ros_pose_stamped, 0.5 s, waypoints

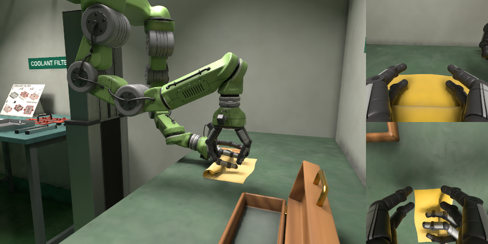R 458 -171 83, 0 0 -100, -100 9 0, 55, tips 18 -36 147, 18 35 147, -18 35 147, -18 -35 147. L 470 -24 40, 97 -9 -21, -10 -100 0, 80, tips 18 48 147, 18 -48 147, -18 -48 146, -18 48 146. Base. Camera 566 -895 311, -32 93 -17, 95 33 0
right_pose: {position: {x: 0.4575, y: -0.1712, z: 0.0830}, orientation: {x: -0.673, y: 0.740, z: -0.001, w: 0.002}}
right_gripper: {position: 0.0549}
right_thumb: {thumb_x: 0.0184, thumb_y: -0.0356, thumb_z: 0.1466}
right_index: {index_x: 0.0184, index_y: 0.0353, index_z: 0.1465}
right_middle: {middle_x: -0.0184, middle_y: 0.0352, middle_z: 0.1466}
right_ring: {ring_x: -0.0184, ring_y: -0.0352, ring_z: 0.1469}
left_pose: {position: {x: 0.4700, y: -0.0236, z: 0.0402}, orientation: {x: 0.778, y: -0.038, z: 0.627, w: 0.030}}
left_gripper: {position: 0.0800}
left_thumb: {thumb_x: 0.0182, thumb_y: 0.0479, thumb_z: 0.1467}
left_index: {index_x: 0.0184, index_y: -0.0481, index_z: 0.1471}
left_middle: {middle_x: -0.0184, middle_y: -0.0481, middle_z: 0.1465}
left_ring: {ring_x: -0.0184, ring_y: 0.0483, ring_z: 0.1464}
base: {forward: 0.0000, left: 0.0000, turn_left: 0.000}

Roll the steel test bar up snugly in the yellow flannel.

right_pose: {position: {x: 0.4586, y: -0.1713, z: 0.0825}, orientation: {x: -0.673, y: 0.740, z: -0.001, w: 0.002}}
right_gripper: {position: 0.0554}
right_thumb: {thumb_x: 0.0184, thumb_y: -0.0358, thumb_z: 0.1466}
right_index: {index_x: 0.0184, index_y: 0.0357, index_z: 0.1466}
right_middle: {middle_x: -0.0184, middle_y: 0.0356, middle_z: 0.1467}
right_ring: {ring_x: -0.0184, ring_y: -0.0356, ring_z: 0.1469}
left_pose: {position: {x: 0.5077, y: -0.0255, z: 0.0407}, orientation: {x: 0.775, y: -0.038, z: 0.630, w: 0.030}}
left_gripper: {position: 0.0803}
left_thumb: {thumb_x: 0.0182, thumb_y: 0.0481, thumb_z: 0.1467}
left_index: {index_x: 0.0184, index_y: -0.0484, index_z: 0.1471}
left_middle: {middle_x: -0.0184, middle_y: -0.0484, middle_z: 0.1467}
left_ring: {ring_x: -0.0184, ring_y: 0.0472, ring_z: 0.1474}
